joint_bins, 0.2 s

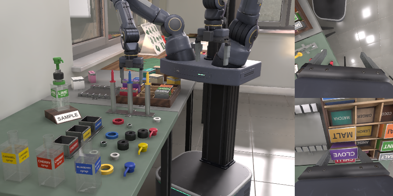R joints 38 45 42 123 -74 51 34, 373 -217 95, 0 0 -100, -42 91 0, 83. L joints -4 16 -2 109 -23 58 15, 409 237 259, 0 0 -100, 0 100 0, 110. Torso joints 530. Base. Camera 1537 862 495, -73 -62 -29, -64 77 0

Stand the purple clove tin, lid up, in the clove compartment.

126 135 121 127 118 123 134 179 128 128 128 128 128 128 128 255 128 128 128 128
